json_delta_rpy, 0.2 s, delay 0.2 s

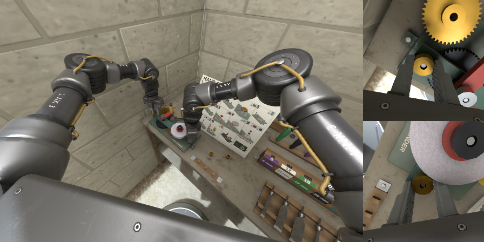R 485 47 68, 0 0 -100, 97 25 0, 27. L 629 292 68, 0 0 -100, -14 -99 0, 26. Base. Camera 126 17 622, 64 14 -76, 21 -98 0

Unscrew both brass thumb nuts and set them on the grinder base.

{"right": {"position": {"x": -1.3, "y": 0.7, "z": -0.1}, "rotation": {"roll": -0.1, "pitch": 0.0, "yaw": -21.8}, "grip": 0.38}, "left": {"position": {"x": -0.2, "y": -0.7, "z": 0.2}, "rotation": {"roll": 0.1, "pitch": -0.1, "yaw": -21.6}, "grip": 0.37}}
